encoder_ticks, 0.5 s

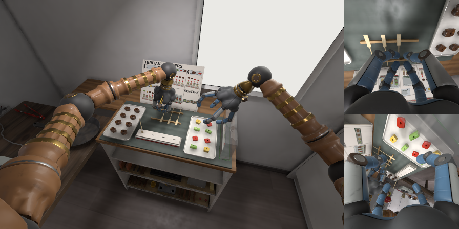R joints 47 62 -71 101 83 -85 -114, 719 -111 191, 9 54 -84, -95 29 9, 112, tips 0 -66 179, 66 0 179, 0 66 178, -66 0 178. L joints 27 75 -85 76 63 -93 -2, 827 155 96, 12 16 -98, -63 77 5, 22, tips 0 20 179, 21 0 179, 0 -21 179, -21 0 179. Torso joints 351. Base. Head 7 45. Camera 120 9 758, 70 9 -71, 12 -99 0
2582,2759,1242,3200,2994,1085,747,112,0,-66,179,66,0,179,0,66,178,-66,0,178,2350,2906,1080,2918,2769,985,2024,22,0,20,179,21,0,179,0,-21,179,-21,0,179,351,0,0,2048,2127,2556

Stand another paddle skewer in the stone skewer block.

2582,2758,1242,3201,2995,1086,747,112,0,-65,179,66,0,178,0,66,178,-66,0,178,2282,2907,1088,2770,2798,982,1936,22,0,21,179,21,0,179,0,-21,179,-20,0,179,351,0,0,2048,2127,2556
